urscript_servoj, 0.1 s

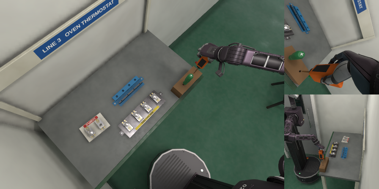R joints 92 77 -103 101 56 -55 24, 501 -423 1093, -4 -36 -93, 99 10 -8, 36, tips 18 12 107, 20 61 105, 2 59 104, -11 58 104, -24 79 90. Torso joints 817. Base. Camera 450 136 1824, 18 -27 -95, -72 -69 6
servoj([1.6036, 1.3411, -1.8023, 1.7602, 0.9735, -0.9628, 0.4116])
rq_move(142)
set_thumb([0.018, 0.012, 0.107])
set_index([0.020, 0.061, 0.105])
set_middle([0.002, 0.059, 0.104])
set_ring([-0.011, 0.058, 0.104])
set_little([-0.024, 0.079, 0.090])
set_torso([0.817])
set_base([0.000, 0.000, 0.0000])

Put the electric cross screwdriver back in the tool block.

servoj([1.5905, 1.3409, -1.8055, 1.7615, 0.9624, -0.9531, 0.4209])
rq_move(189)
set_thumb([0.013, 0.046, 0.099])
set_index([0.019, 0.048, 0.102])
set_middle([0.003, 0.048, 0.100])
set_ring([-0.010, 0.050, 0.101])
set_little([-0.023, 0.079, 0.090])
set_base([0.000, 0.000, -0.0001])
